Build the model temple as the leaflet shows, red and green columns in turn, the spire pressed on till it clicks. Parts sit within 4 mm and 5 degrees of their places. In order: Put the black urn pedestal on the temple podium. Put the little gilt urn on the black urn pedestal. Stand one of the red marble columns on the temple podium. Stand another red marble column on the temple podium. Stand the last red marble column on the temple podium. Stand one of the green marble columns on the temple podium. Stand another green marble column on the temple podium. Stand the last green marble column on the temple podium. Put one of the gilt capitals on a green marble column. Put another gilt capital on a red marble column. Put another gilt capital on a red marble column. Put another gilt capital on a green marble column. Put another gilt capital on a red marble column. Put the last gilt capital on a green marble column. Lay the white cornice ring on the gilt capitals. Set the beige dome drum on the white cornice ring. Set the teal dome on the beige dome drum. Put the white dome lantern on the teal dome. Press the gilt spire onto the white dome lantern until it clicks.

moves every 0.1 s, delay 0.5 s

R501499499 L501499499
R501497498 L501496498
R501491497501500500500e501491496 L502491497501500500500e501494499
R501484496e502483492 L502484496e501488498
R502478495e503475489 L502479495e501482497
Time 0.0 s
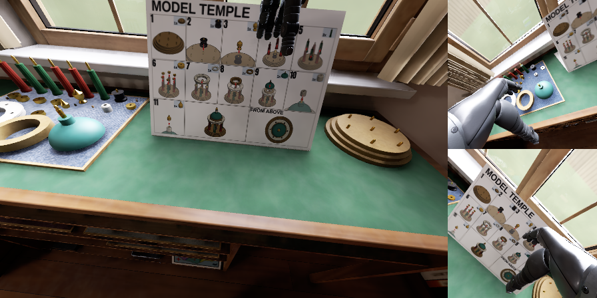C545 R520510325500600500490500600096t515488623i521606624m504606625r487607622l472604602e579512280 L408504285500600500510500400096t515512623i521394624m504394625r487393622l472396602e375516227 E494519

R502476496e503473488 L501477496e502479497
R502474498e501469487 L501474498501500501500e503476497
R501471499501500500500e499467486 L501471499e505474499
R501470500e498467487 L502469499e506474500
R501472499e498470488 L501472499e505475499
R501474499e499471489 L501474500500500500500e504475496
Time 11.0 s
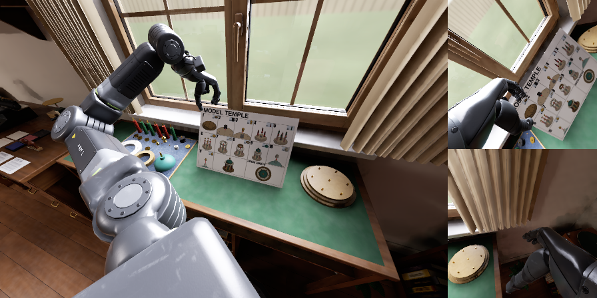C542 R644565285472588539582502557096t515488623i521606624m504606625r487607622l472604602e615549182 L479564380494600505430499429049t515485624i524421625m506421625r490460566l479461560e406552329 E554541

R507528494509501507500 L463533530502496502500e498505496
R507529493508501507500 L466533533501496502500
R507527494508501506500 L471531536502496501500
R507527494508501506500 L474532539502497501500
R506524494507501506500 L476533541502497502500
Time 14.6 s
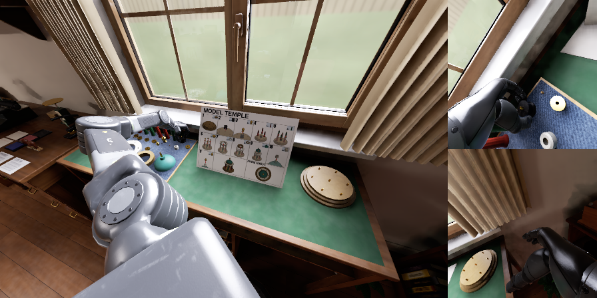C542 R651596279453560565583504556096t515488623i521606624m504606625r487607622l472604602e611575167 L431638426487599509442500418037t515480624i524427625m506428625r490460566l479461560e410559333 E554541

Li500503500m500499500
Lt500493499i500502499m500502499l500500499
L500496499t501486497i499503499m500504498r500500497l500500497
L500492499t501482496i499505498m500507497l501500497
L501488499t501485496i499507498r500500497
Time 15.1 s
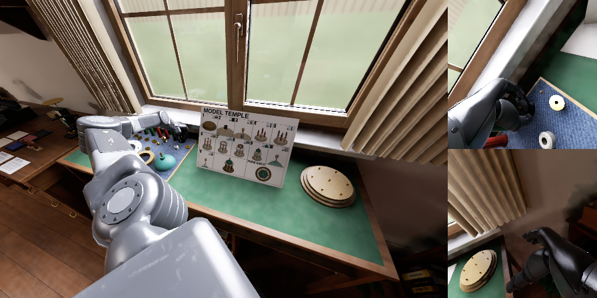C542 R651596279453560565583504556096t515488623i521606624m504606625r487607622l472604602e611575168 L430638426487599509442500418027t515476625i524434626m506434626r490460566l479461560e410559333 E554541

L501486499i499508498m499508497r500500497l501499498
L500486499r500500497l501500498
L500487499r500500497l500500498
Lr500500497l500500498
hold
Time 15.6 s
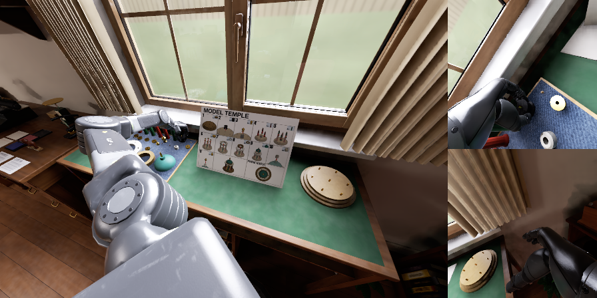C542 R651596279453560565583504556096t515488623i521606624m504606625r487607622l472604602e611575167 L431636426488599509442500418024t515474624i524435625m507435625r490460563l479461557e410559333 E554541

Lr500499498l500499498
hold
hold
Lr499499498l500499499
L501497499
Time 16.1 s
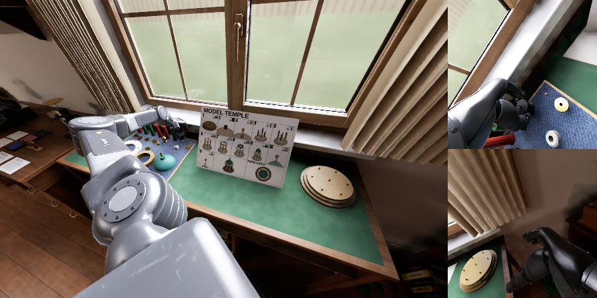C542 R651596279453560565583504556096t515488623i521606624m504606625r487607622l472604602e611575168 L430632426487599509442500418024t515474624i524436626m506435625r490460559l479460554e409558331 E554541

L502497499
L501497498r500498499l500499499
hold
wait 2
L502486497
L504473492
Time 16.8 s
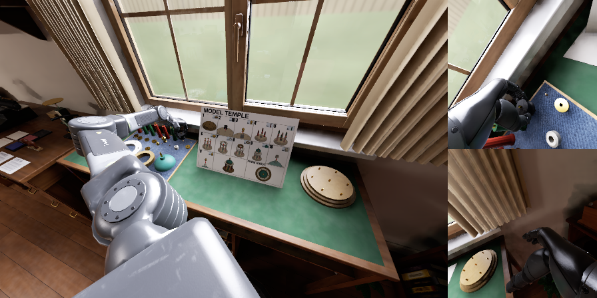C542 R651596279453560565583504556096t515488623i521606624m504606625r487607622l472604602e611575167 L431631426487599509442500418024t515474624i524436626m506435625r490459556l478458552e408558331 E554541

L509462481500502500500
L513459469500504500500
L517461459499508500500e478498470
L519466453499512500500
L522471451499514499500
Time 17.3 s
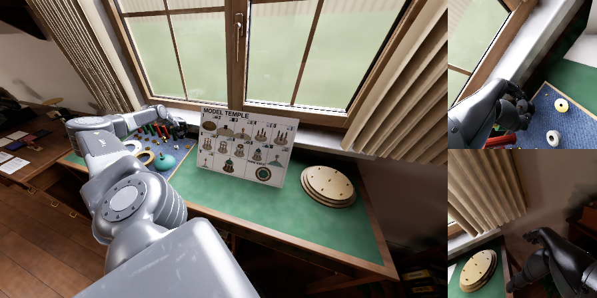C542 R651596279453560565583504556096t515488623i521606624m504606625r487607622l472604602e611575167 L431628425488599509442500418024t515474624i524436626m506435625r490457556l478458551e408558330 E554541

L524473451499515499500
L528476451499516499500
L532478453499516499500e491502480
L537480455499515499500e494503486
L541482458499515499500e497501493
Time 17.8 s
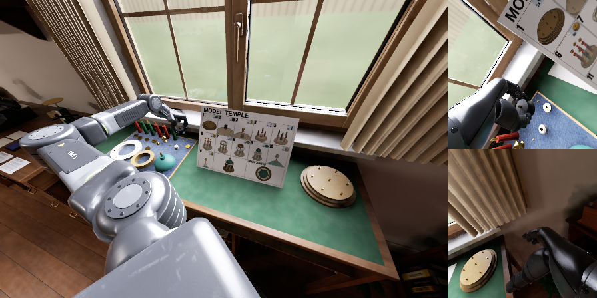C542 R651596279453560565583504556096t515488623i521606624m504606625r487607622l472604602e611575168 L438610408488599511432500426024t515474624i524436626m506435625r490457556l478458551e397556317 E554541

L545486461499516499500e502499503
L549489464498516499500e505499511
L553491468499516499500e508499518
L554494472499515499500e511498524
L555497476499515499500e516497531
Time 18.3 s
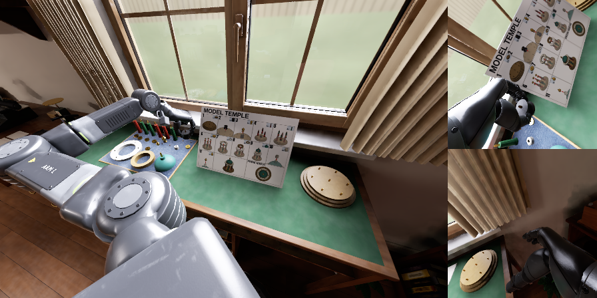C542 R651596279453560565583504556096t515488623i521606624m504606625r487607622l472604602e611575168 L454599385492599513416501446024t515474624i524436626m506435625r490457556l478458551e391556305 E554541

L556498478499515499500e519498535
L557499480500515499500e523499538
L558499481500514499500e529498541
L557500481e534497541
L557500480
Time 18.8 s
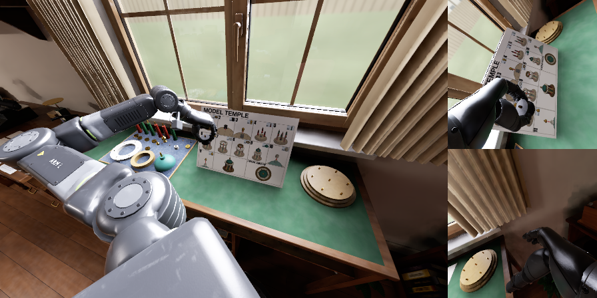C542 R650596279453560565583504556096t515488623i521606624m504606625r487607622l472604602e611575168 L479594368497599514404501471024t515474624i524436626m506435625r490457556l478458551e394554310 E554541

L557499480
L557500481500499499500
L557501482500498499500
L557503483
L557505484500499499500
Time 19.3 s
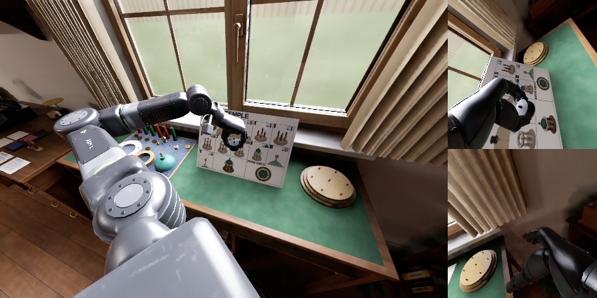C542 R651596279453560565583504556096t515488623i521606624m504606625r487607622l472604602e611575168 L508595358500599513400501491024t515474624i524436626m506435625r490457556l478458551e407553330 E554541

L557507485499499499500e559500522
L556509487500498499500
L556511489
R499498499 L555515491500498500500
L555518493
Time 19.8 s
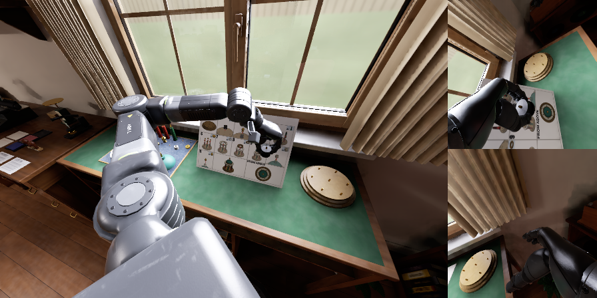C542 R651596279453560565583504556096t515488623i521606624m504606625r487607622l472604602e610575168 L537596349500599513401502489024t515474624i524436626m506435625r490457556l478458551e432553349 E554541

L554521496500498499500
L553523497
L552525499500499499500e550510491
L551526499500499499500t500486497m501507498
L548528500
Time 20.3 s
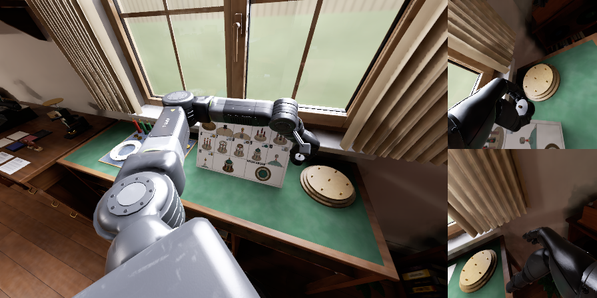C542 R650596279453560565583504556096t515488623i521606624m504606625r487607622l472604602e610574168 L566602343500599512401501486024t515474624i524436626m506435625r490457556l478458551e463555357 E554541

L543530500500499499500
L529528501
L515522501
L504513502
hold
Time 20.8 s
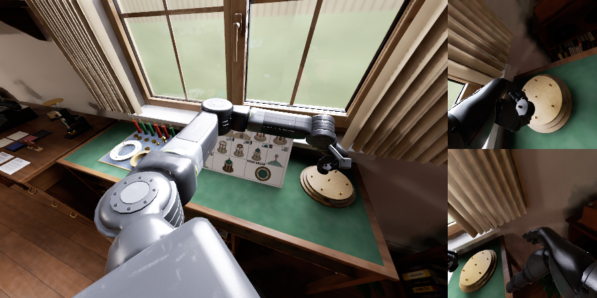C542 R650596279453560565583504556096t515488623i521606624m504606625r487607622l472604602e610574167 L593615342500599511401502484024t515474624i524436625m506435625r490457556l478458551e490560353 E554541

hold
hold
hold
Lt502486497m499508497
hold
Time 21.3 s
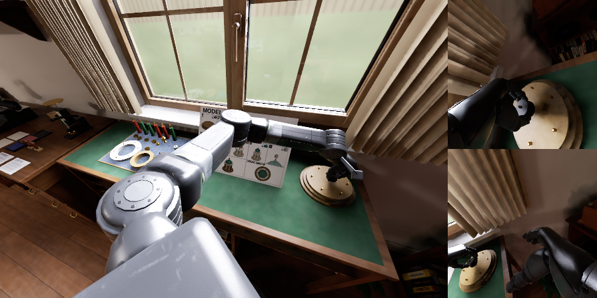C542 R650596279453560565583504556096t515488623i521606624m504606625r487607622l472604602e610574167 L604627342500599511401502483024t514474624i524436625m507435626r490457556l478458551e503567347 E554541

L497499501
hold
hold
hold
hold
hold
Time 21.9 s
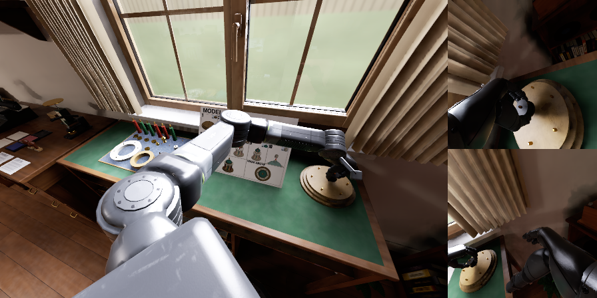C542 R650596279453560565583504556096t515488623i521606624m504606625r487607622l472604602e610574167 L604627342501599511401502483024t515474624i524436625m507435625r490457556l478458551e503567347 E554541

hold
L499500500501500500500
L499501500
L499505500
L499508500t503486496i498508497
L499510500
L499509500
L499505499
L499501499
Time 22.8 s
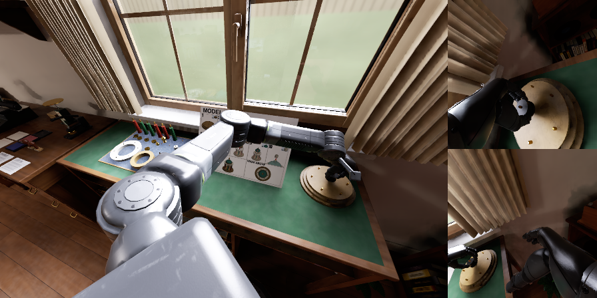C542 R650596279453560565583504556096t515488623i521606624m504606625r487607622l472604602e610574167 L604627342500599512401502483024t515474624i524436625m506435625r490457556l478458551e502568347 E554541

hold
hold
hold
Lt501486497
hold
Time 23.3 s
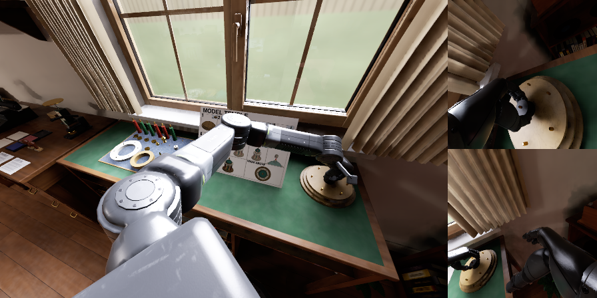C542 R650596279453560565583504556096t515488623i521606624m504606625r487607622l472604602e610574167 L604632342500599512401502483024t516475624i523436625m506435625r490457556l478458551e503570346 E554541

hold
Lt500493499i500504499m500504499
L499498500t501500500i500499500m500501500
Lt500501500m500499500
Lt501501500i500498500m500498500
Lt500502500i500498500m500498500
L498497500t500502500i500497500m500497500
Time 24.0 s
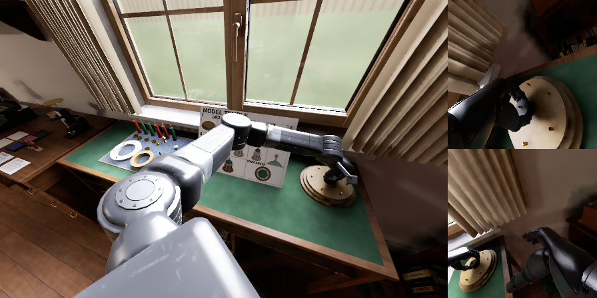C542 R650596279453560565583504556096t515488623i521606624m504606625r487607622l472604602e610574167 L604632342500599512401502483024t516475624i523436625m506435625r490457556l478458551e503570346 E554541

L497488500t500508500i500491500m500490500r500500503l501502502
L496479500t500506500i500491500r500501504l500501502e497487504
L493476500r500502507l500501504
L489481499t499501500l500501503
L491489499r500499504l501502505
Lr500500502
Lr500500502l501501503
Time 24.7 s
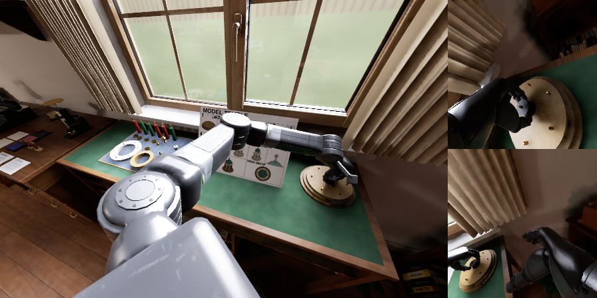C542 R650596279453560565583504556096t515488623i521606624m504606625r487607622l472604602e610574167 L604630342500599512401502483034t516479625i523431625m506430626r490457556l478458551e502569347 E554541

Ll500500502
Lr500501501
L493494500t500497499i500501500m500502499r500501501
L484486499t501492499i500503500m500504499r500501499l500500499
L471478499500498500500t500498500i500501500m500501500r500500501l501500500
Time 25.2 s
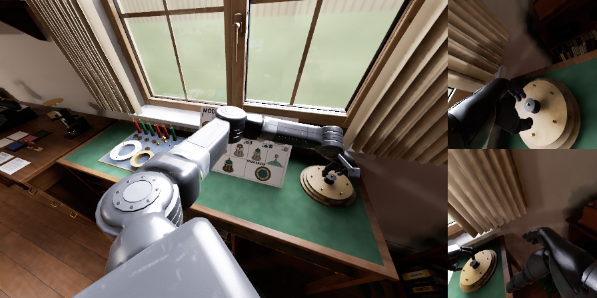C542 R650596279453560565583504556096t515488623i521606624m504606625r487607622l472604602e610574167 L601623342501599512401503483045t515484625i523424625m506423626r490458564l479461557e500565349 E554541

L458474498499496500500t500494500i500503500m500503500r500500499l501500499
L450472499498495500500t499502500i501500500m500500501r500500501l500500501
L446471499498494500500t500502500
L445474499498494500500i500499500m500499500l500500501e452486508
L444476501497494500500e449486505
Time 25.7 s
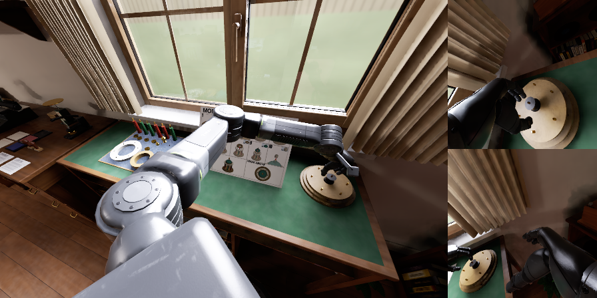C542 R650596279453560565583504556096t515488623i521606624m504606625r487607622l472604602e610574167 L598621342500599512401502483041t515481624i523425625m506425625r490460566l478461559e497564350 E554541

L444477504497494501500
L443480506497494501500
L442482508498495500500
L441484510498495500500
L442487512498494500500
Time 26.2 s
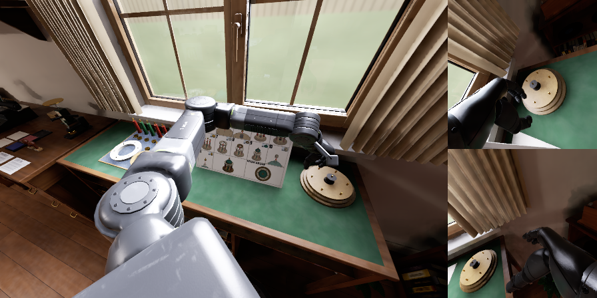C542 R650596279453560565583504556096t515488623i521606624m504606625r487607622l472604602e610575167 L574607341501600510403503475039t515480624i524426625m506426626r490460566l478461560e475558356 E554541

L443490515497494501500
L442492518497494501500
L443494520498494500500
L443496520498494500500
L444497521498495500500
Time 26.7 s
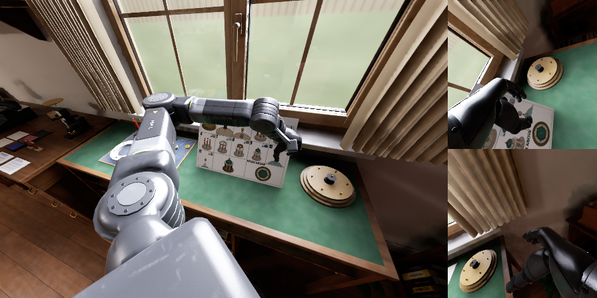C542 R650596279453560565583504556096t515488623i521606624m504606625r487607622l472604602e610575167 L546598345501600506406503465040t515481624i523426625m506426625r490460566l479461560e446554354 E554541

L446498521498493500500e460502462
L450499521498489500500e468503465
L454499519499485500500e474504468
L456499518500482501500
L458499517500480501500
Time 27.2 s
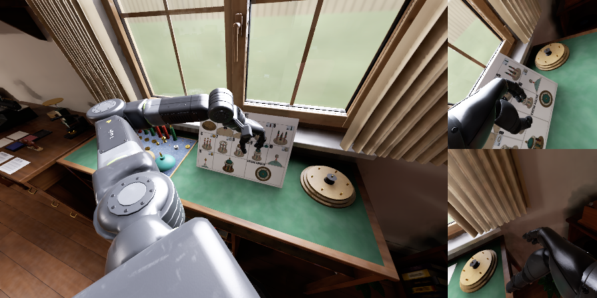C542 R650596279453560565583504556096t515488623i521606624m504606625r487607622l472604602e611575168 L517594354500600502411501455040t515481624i523426625m506426625r490460566l479461560e417552339 E554541

L459499516500479501500
L459499517500479500500
L460500517500479500500e490501479
L460502518500479501500e490503481
L461503519500479501500
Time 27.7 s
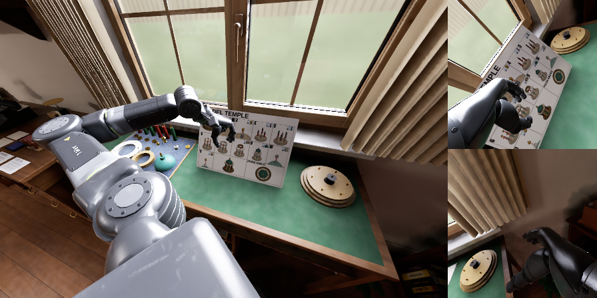C542 R651596279453560565583504556096t515488623i521606624m504606625r487607622l472604602e611575168 L492594364501600500422500438040t515481624i523426625m506426625r490460566l479461560e400554321 E554541

L461503520500480500500
L462506520500480500500
L462507521501479501500
L463507521501479501500e499501496
L464508522500480501500e499502498
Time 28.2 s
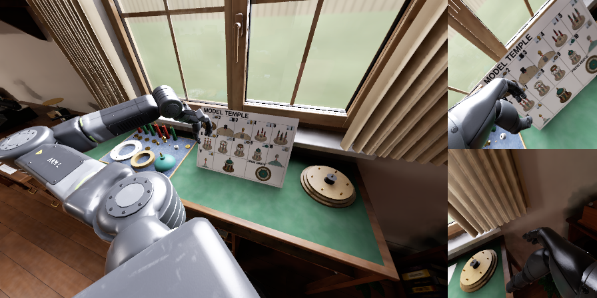C542 R650596279453560565583504556096t515488623i521606624m504606625r487607622l472604602e611575168 L471595373500600500450500414040t515481624i523426625m506426625r490460566l479461560e393554309 E554541

L465510522500480500500e501502502
L466511523500480500500e502500505
L466512524500479501500e502500507
L466514524500479501500e504501510
L468514524501479501500e505501512
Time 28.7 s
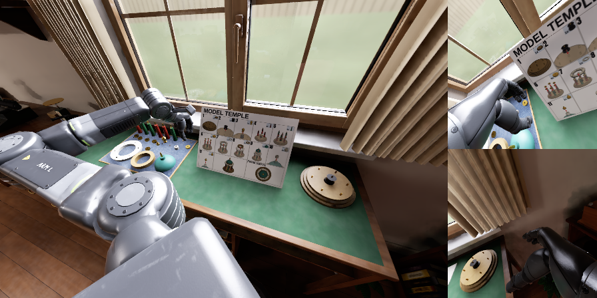C542 R651596279453560565583504556096t515488623i521606624m504606625r487607622l472604602e611575168 L452598384500600500484500401040t515481624i523426625m506426625r490460566l479461560e391553304 E554541

L468515524501479501500e507502515
L469515524500480501500
L469516525500480500500
L469515525501480500500
L469516525501479501500
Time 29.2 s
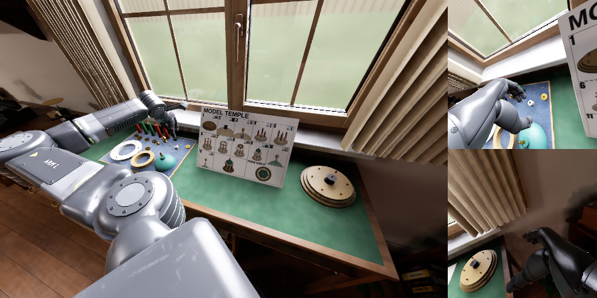C542 R651596279453560565583504556096t515488623i521606624m504606625r487607622l472604602e611575168 L434604396501600499520499402040t515481624i523426625m506426625r490460566l479461560e392553307 E554541

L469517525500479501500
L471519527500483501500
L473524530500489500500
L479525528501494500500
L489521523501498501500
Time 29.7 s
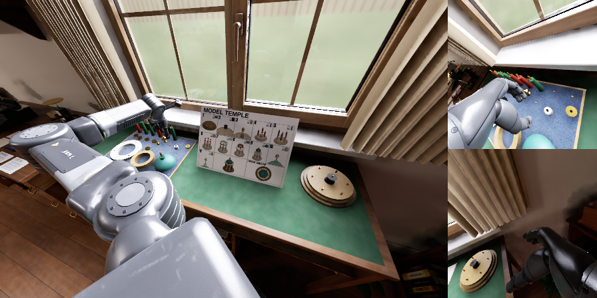C542 R650595279453560565583504556096t515488623i521606624m504606625r487607622l472604602e611574168 L417613409501600500553499415040t515481624i523426625m506426625r490460566l479461560e397554316 E554541

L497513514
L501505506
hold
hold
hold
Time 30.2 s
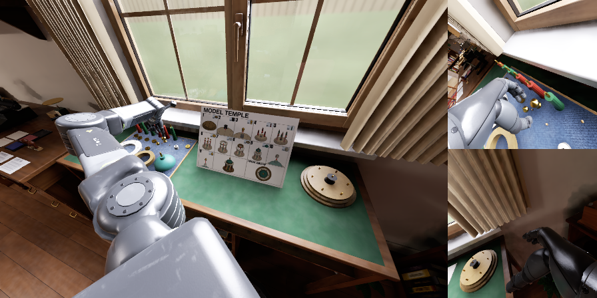C542 R651595279453560565583504556096t515488623i521606624m504606625r487607622l472604602e611574167 L402624423501600499573499432040t515481624i523426625m506426625r490460566l479461560e407555330 E554541

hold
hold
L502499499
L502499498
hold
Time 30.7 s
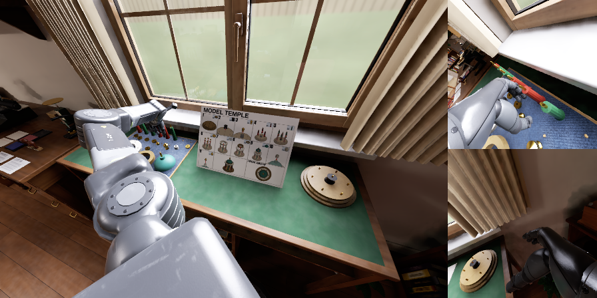C542 R651596279453560565583504556096t515488623i521606624m504606625r487607622l472604602e611574167 L401628427500600500573500432040t515481624i523426625m506426625r490460566l479461560e411555334 E554541

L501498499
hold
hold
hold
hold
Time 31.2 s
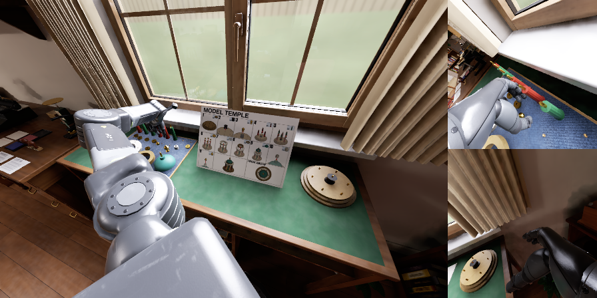C542 R651596279453560565583504556096t515488623i521606624m504606625r487607622l472604602e611574167 L402628427500600500573500432040t515481624i523426625m506426625r490460566l479461560e411555334 E554541

hold
L501487499500502500500t500503500i500497500m500497500
L500473499500505500500
L500458499500509500500e486502486
L500449498500511500500
L501443499500512500500
L500441499500512500500
L501441500500513500500
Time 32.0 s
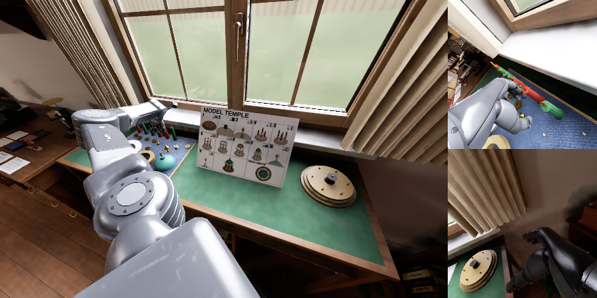C542 R651596279453560565583504556096t515488623i521606624m504606625r487607622l472604602e611574167 L402625426500600500572500431043t515482624i523424625m506424625r490460566l479461560e411555334 E554541

L501441500500513500500
L501441499500513500500
L501441498500513500500
L504442493500513500500e508497509
L508449485500513500500e504500504
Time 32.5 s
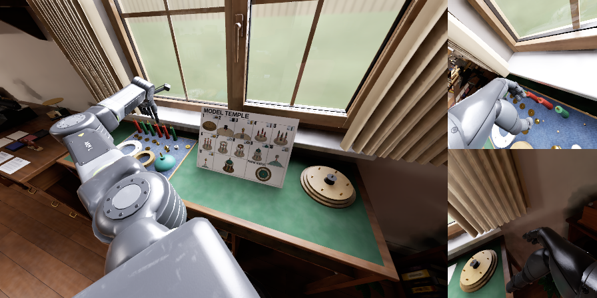C542 R651596279453560565583504556096t515488623i521606624m504606625r487607622l472604602e611575168 L402599427500600500557500418046t515483624i524423625m506423625r490460566l479461560e405555328 E554541

L514474471500512500500e488507486
L519503460500512501500e474512468
L519527458500512500500e470516459
L517540464499513500500
L512550476499513499500
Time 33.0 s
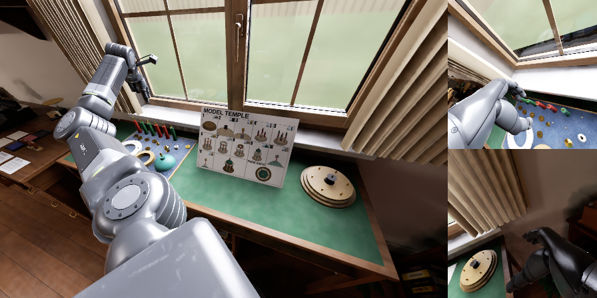C542 R651596279453560565583504556096t515488623i521606624m504606625r487607622l472604602e611575168 L403570425500600500537500407046t515484624i524423625m506423625r490460566l479461560e407553330 E554541

L509556487499513499500
L505559494499513499500
L503559498500513499500e497519486
L501559499500513499500e499520490
L501557499500512499500e501519494
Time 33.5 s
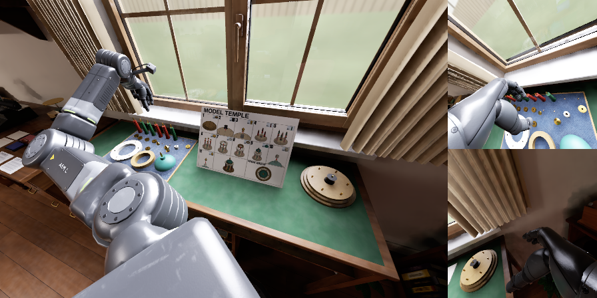C542 R651596279453560565583504556096t515488623i521606624m504606625r487607622l472604602e611575168 L410577408499600501516501401046t515484624i523423625m506423625r490460566l479461560e397559316 E554541

L500555499500512500500
L501550499500511500500
L501540499500509500500
L501527499501506500500
L501513499
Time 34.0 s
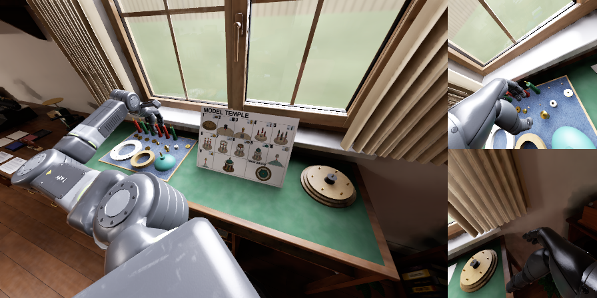C542 R650595279453560565583504556096t515488623i521606624m504606625r487607622l472604602e611574168 L412607406500600500493500400046t515484624i523423625m506423625r490460566l479461560e393567306 E554541

hold
L501498500500500500500
hold
hold
hold
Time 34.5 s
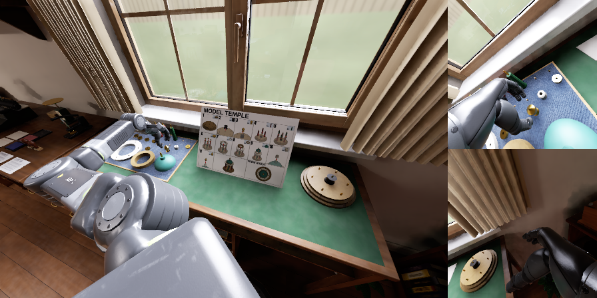C542 R651596279453560565583504556096t515488623i521606624m504606625r487607622l472604602e611575168 L412628405500600500478500402046t515484624i523423625m506423625r490460566l479461560e394573306 E554541

L501499499
hold
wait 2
L501508500t500494500i500505500m500505500
L501516499
L501518499m500505500e503509501
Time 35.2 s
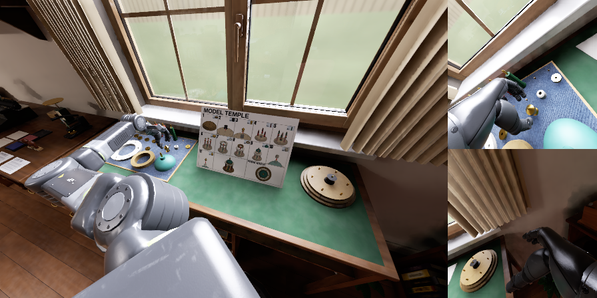C542 R651596279453560565583504556096t515488623i521606624m504606625r487607622l472604602e611575168 L412628406500600500478500403046t515484624i523423625m506423625r490460566l479461560e395574306 E554541

L501514499t500496500i500504500m500505500
L501508500t500497500i500504500m500505500
Lt500497500i500504500m500505500
Lt500497500i500504500m500505500
Lt500497500i500504500m500505500
Lt500496500i500504500m500505500
